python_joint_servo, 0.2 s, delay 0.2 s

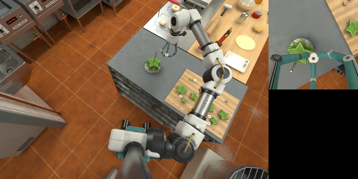R joints 103 29 -93 58 -82 100 30, 655 -164 257, -2 -1 -100, -100 2 2, 22, tips 0 -16 199, 15 9 199, -15 9 200. Torso joints 408. Base. Camera 44 -1 1027, 36 5 -93, 14 -99 0
arm.servo_j([1.806, 0.499, -1.622, 1.008, -1.438, 1.747, 0.532])
arm.gripper.move(0.022)
arm.move_thumb(0.000, -0.016, 0.199)
arm.move_index(0.015, 0.009, 0.199)
arm.move_middle(-0.015, 0.009, 0.200)
torso.move(0.408)
base.move(0.000, 0.000, 0.000)

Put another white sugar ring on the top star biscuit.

arm.servo_j([1.786, 0.279, -1.621, 0.764, -1.444, 1.732, 0.507])
arm.gripper.move(0.007)
arm.move_thumb(0.000, -0.011, 0.197)
arm.move_index(0.009, 0.005, 0.197)
arm.move_middle(-0.009, 0.005, 0.197)
